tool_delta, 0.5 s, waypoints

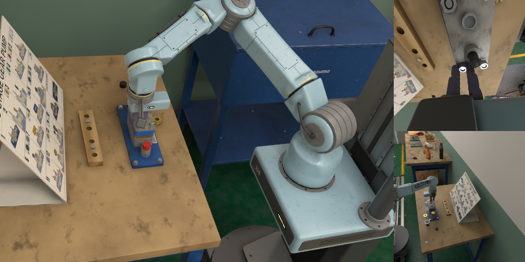R 9 971 1000, 1 100 -1, 95 0 32, 12. Camera 1071, 12 69 71, 98 -17 0

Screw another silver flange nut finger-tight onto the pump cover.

R501500501500500520488
